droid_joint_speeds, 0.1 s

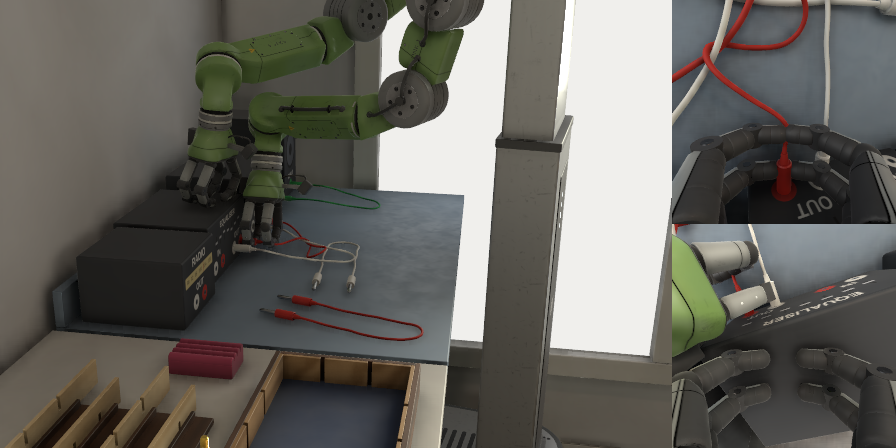R joints -55 47 0 34 145 93 126, 437 264 107, 13 -2 -99, 13 99 0, 21, tips 18 -19 128, 18 18 128, -18 20 130, -18 -20 131. L joints -11 -21 25 79 128 110 76, 356 217 14, -4 30 -95, -15 94 30, 0, tips 19 6 129, 18 -4 129, -18 -11 128, -18 12 129. Torso joints 816. Base. Camera -264 1551 546, 31 -90 -31, -94 -33 1

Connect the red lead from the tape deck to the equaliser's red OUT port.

[0.00, 0.00, 0.00, 0.00, 0.00, 0.00, 0.00, 0.76, 0.000, 0.000, 0.000, 0.000, 0.000, 0.000, 0.000, 0.000, 0.000, 0.000, 0.000, 0.000, 0.01, 0.03, 0.01, -0.02, -0.01, 0.02, -0.02, 0.85, 0.001, 0.065, 0.020, 0.000, -0.089, 0.020, 0.000, -0.080, 0.011, 0.000, 0.073, 0.021, 0.001, 0.000, 0.000, 0.00]
